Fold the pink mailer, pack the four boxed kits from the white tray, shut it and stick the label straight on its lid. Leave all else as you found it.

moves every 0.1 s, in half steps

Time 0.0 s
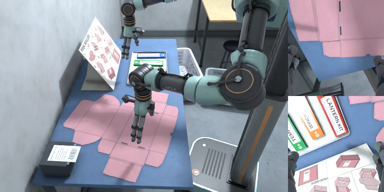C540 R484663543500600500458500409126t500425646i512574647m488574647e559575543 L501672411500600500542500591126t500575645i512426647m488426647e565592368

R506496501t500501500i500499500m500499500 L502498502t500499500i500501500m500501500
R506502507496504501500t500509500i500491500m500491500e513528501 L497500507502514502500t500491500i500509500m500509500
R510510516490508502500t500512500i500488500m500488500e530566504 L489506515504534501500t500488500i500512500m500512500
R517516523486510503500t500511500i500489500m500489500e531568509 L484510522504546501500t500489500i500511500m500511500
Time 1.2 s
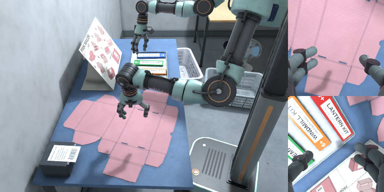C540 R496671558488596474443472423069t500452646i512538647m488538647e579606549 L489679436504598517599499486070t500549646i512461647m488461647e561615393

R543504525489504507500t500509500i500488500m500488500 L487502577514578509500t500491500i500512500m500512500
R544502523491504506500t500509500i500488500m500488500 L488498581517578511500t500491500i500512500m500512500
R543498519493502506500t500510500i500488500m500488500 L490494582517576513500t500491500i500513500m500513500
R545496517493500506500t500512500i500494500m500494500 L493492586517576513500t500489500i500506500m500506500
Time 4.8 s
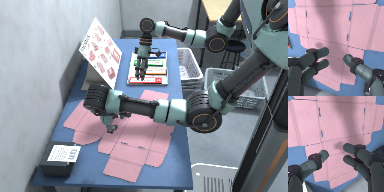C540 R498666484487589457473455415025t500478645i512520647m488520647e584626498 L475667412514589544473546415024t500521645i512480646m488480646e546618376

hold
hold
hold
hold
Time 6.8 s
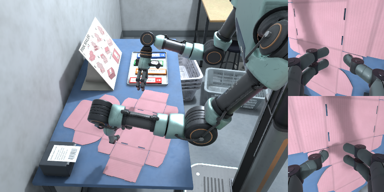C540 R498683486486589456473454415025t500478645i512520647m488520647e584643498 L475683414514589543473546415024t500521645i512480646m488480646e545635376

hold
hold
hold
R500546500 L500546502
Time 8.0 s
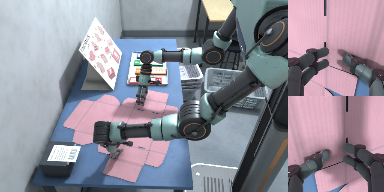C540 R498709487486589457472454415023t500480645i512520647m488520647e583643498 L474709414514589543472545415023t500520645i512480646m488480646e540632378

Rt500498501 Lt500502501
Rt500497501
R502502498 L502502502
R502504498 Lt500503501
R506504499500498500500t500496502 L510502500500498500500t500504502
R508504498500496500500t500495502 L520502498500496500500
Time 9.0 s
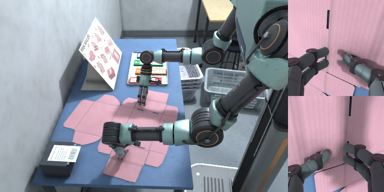C540 R499709487488589456478455413022t500481645i512520647m488520647e583643498 L481709413510589544478545414023t500520645i512480646m488480646e552639376

R514504499500490498500 L541504493500490498500
R512504499500492498500t500492503 L536504494500492498500
R512506499500494498500 L526504496500494498500t500507502
Rt500491502 L520504496
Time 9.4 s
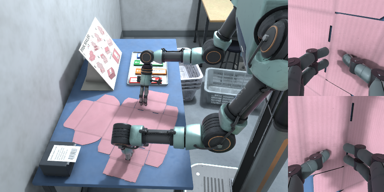C540 R501708487491589456484455412023t500480645i512520647m488520647e583643498 L487709412508589544483545412023t500520645i512480646m488480646e560642374

R510506500500498498500
R510504500 Lt500507502
R510500500t500490502 L508500498
R508496500 L508494498t500508502
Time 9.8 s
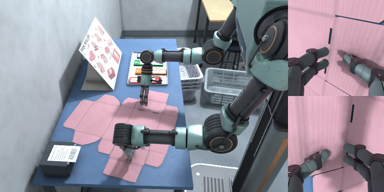C540 R501708487491589456484455412024t500479645i512520647m488520647e584643498 L488708412508589544483545412024t500521646i512480646m488480646e561642374

R506486501 L505484497
R504478501 L503476497500498500500
R502482500t500500501 L502482500t500499499
Rt500506499 Lt500495498
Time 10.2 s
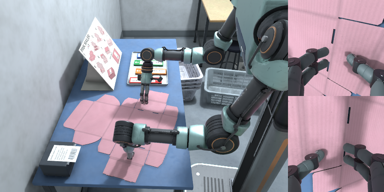C540 R502705487492589456484455412032t500471647i512520647m488520647e584643498 L488705411508589544484545412030t500527647i512480646m488480646e562643373

Rt500507498
Lt500496499
hold
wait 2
R500496498 L500498500
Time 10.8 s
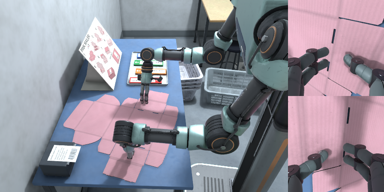C540 R502705487492589455484455412025t500478645i512520647m488520647e584643498 L488705412508589544484545412025t500522645i512480646m488480646e562643373

hold
hold
hold
R542498495500504500500 L528496477500506500500
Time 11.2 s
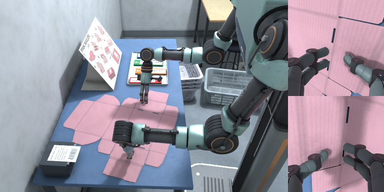C540 R501705486492589455484455412025t500478645i512520647m488520647e584643498 L488705412508589544484545412024t500522645i512480646m488480646e562643373

R582496492500510500500 L551496454500512500500
R602496489500512500500 L560496447500512500500
R602496489500510500500 L556500450500510500500
R590502492498510500500 L546504457502510500500
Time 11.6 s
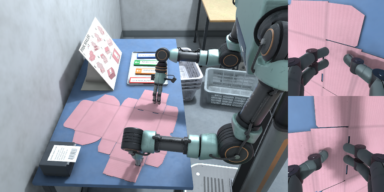C540 R521704484489589457477455414025t500478645i512520647m488520647e606646496 L499705401511589543477545414024t500522645i512480646m488480646e571645364

R578508493498510500500 L537510465502510500500
R562512494500506500500 L529512473500506500500
R546516496500504500500 L524514478500504500500
R530520497 L515516486500504500500
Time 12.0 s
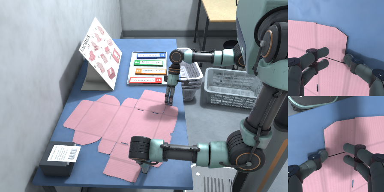C540 R534707483486589457473455415025t500478645i512520647m488520647e621645495 L506707395514589543473546415024t500522645i512480646m488480646e576645358

R518522500500502500500 L510518491
R508514500 L505512497
hold
Lt500502501
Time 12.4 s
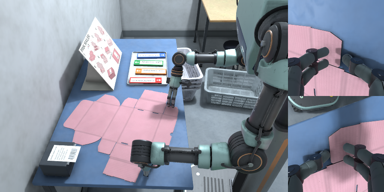C540 R537710483485589457472455415023t500481644i512520647m488520647e623645495 L507710394514589543472545415022t500519644i512480646m488480646e576644358

Rt500497502
R501502496 L505502503t500504501
R498502490t500496502 L506500509t500504502
R496500482 L508500517t500505502
R495500479t500495502 L509500521t500504502
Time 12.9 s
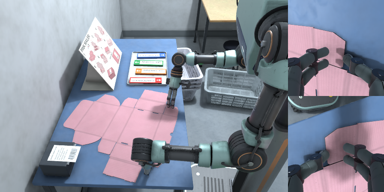C540 R536709481486589457472455415024t500480645i512520647m488520647e622645494 L507709396514589543472545415023t500521645i512480646m488480646e577645359

R493502479 L509502523t500504502
R495502485 L508502517
R497504486 L507504515
R498502490 L505502511
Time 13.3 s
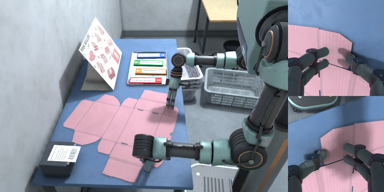C540 R535708479486590458472456415028t500475646i512520647m488520647e621646490 L508708397513590542471544415028t500525646i512480646m488480646e578645361

R498498490t500501501 L504500509t500499500
R498494492t500502500 L504496507t500497500
R499490494t500503500 L504490507
R499484494t500505499 L506482507t500494499
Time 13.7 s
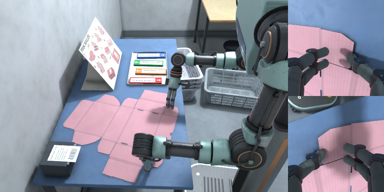C540 R535707479486590458472456415031t500473647i512520647m488520647e621646490 L508707398514590542472544415030t500528647i512480646m488480646e578645361

R498474492t500507499 L506474509t500493498
R497466486t500508498 L507466513t500491498
R496462480t500510497 L508462519t500490497
R492460473494500501500t500511497 L511460528t500489497
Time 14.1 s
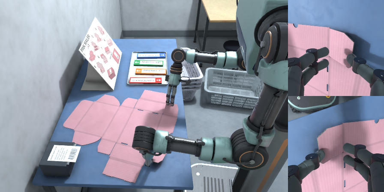C540 R534700477486590458472456415031t500472647i512520647m488520647e621646488 L509700400514590542472544415030t500527647i512480646m488480646e579645361

R490460465492500502500t500512497 L513462538t500488496
R486468456486500503500t500513497 L516470545507500496500t500488497
R484478448483500506500t500513497 L518478553513500495500t500488497
R483494442477500507500t500511498 L519494555519500494500t500492499
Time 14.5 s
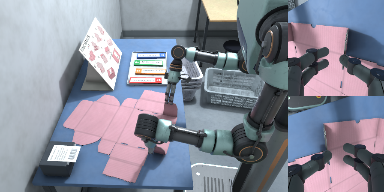C540 R532693469483586451473448419016t500487642i512520647m488520647e619645482 L512693409515588546472548417015t500513642i512480646m488480646e580646367

R481502443475500506500t500502500 L518502553521500491500t500499501
R485510450475500508500t500496502 L517510549519500494500t500505503
R487518454477500507500t500493503 L517516549519500494500t500508503
R491528461481500506500t500491504 L518526543517500494500t500511504
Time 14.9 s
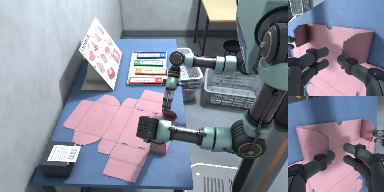C540 R528695458479575437476434429013t500490642i512520647m488520647e618645479 L515695419519579558475561425013t500511642i512480646m488480646e582647371

R492534465483500506500t500488504 L515534538517500494500t500513504
R493538469485500505500t500488504 L511540528515500495500t500514504
R492540475489500505500t500491502 L507538521515500495500t500509502
R496536484493500504500 L507534513514500497500t500506502
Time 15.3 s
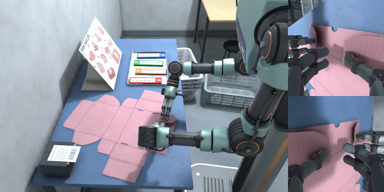C540 R526704451477568430479427435026t500477646i512520647m488520647e616645479 L517703425523571566477570432027t500524646i512480646m488480646e581647373

R498528492494500501500t500496501 L506530507510498498500
R501518496496500501500t500498500 L505518503506498499500t500501500
R502506498 L505506503t500503501
R502468498 L505470503
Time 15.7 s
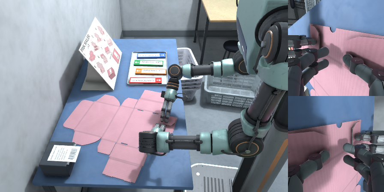C540 R526705451476566429479425437025t500479645i512520647m488520647e615646480 L518705426523569569479572435025t500522646i512480646m488480646e580646372

R502428500t500493502 L502430502t500506502
R504414507503500497500t500497501 L499412494496502501500
R508420517508498492500t500501500 L498420482490502500500t500499500
R512444536518498481500t500504499 L489444461477500499500t500497499
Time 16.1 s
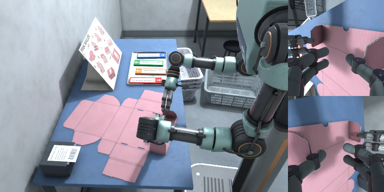C540 R527688454480571432476429433028t500475646i512520647m488520647e617645477 L517689423523573565478568430028t500525647i512480646m488480646e582647372

R513468557527498473500 L479468445467502499500t500496498
R513494567532496468500 L476494438461502501500t500497499
R514512562532496468500 L479510441463502500500
R511512541520498479500 L489510461475502499500
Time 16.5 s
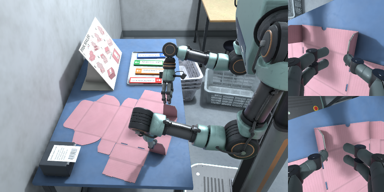C540 R530688467498586449464452420026t500478646i512520647m488520647e609646480 L512688410523587543477548415024t500522645i512480646m488480646e577646371

R507504513506498492500
hold
hold
hold
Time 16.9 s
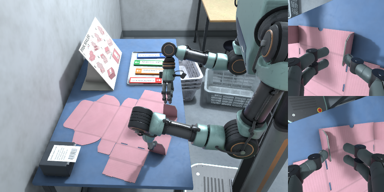C540 R530689468500587450464454419025t500478646i512520647m488520647e608646481 L512688409524588542477547415024t500522646i512480646m488480646e576646371

L500500500
R500500500 L500502500
L500502500
R502500500
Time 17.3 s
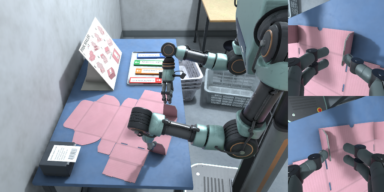C540 R530689468500587450464454419025t500478646i512520647m488520647e608646481 L512689409524588542477547415024t500522646i512480646m488480646e576646371

hold
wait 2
R506522501502500500500 L503522497498500500500
R510544500 L505546495
R512552499502500500500 L507552496498502500500
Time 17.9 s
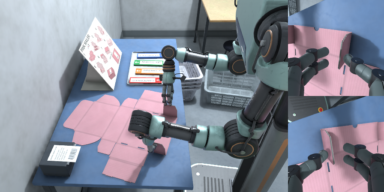C540 R531694468500587451464454419025t500478645i512520647m488520647e609646481 L512694409524588541477546414024t500522646i512480646m488480646e576646371

R510546500 L505544497
R508528500 L504526499
L502508500
hold
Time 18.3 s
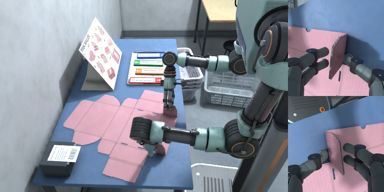C540 R532700468500587452464455418025t500478645i512520647m488520647e610646481 L513700408524588540476545414024t500522646i512480646m488480646e577646371

L502498500
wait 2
L502496500
hold
R502496502
